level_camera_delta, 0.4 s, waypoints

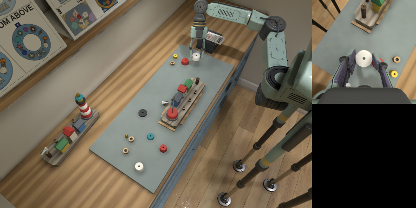R 222 877 951, -2 88 -48, -100 0 5, 46. Base. Camera 977, 0 82 57, 100 1 0

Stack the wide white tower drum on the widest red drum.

R447440370499500500490 B500500500
